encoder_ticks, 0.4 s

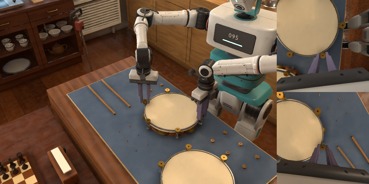R joints 99 40 -105 89 -82 82 -167, 512 -219 74, 0 0 -100, 57 -82 0, 24. L joints 111 18 -116 103 -73 68 168, 413 48 75, 0 0 -100, -100 -1 0, 23. Torso joints 384. Base. Camera 1224 536 953, -52 -58 -62, -72 69 -5
3178,2502,858,3060,1109,2976,147,24,3316,2250,732,3223,1216,2821,3960,23,384,0,0,2048

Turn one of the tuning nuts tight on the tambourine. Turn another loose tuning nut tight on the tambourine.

3190,2500,839,3061,1119,2964,485,19,3289,2263,762,3224,1190,2846,3633,19,385,0,0,2048
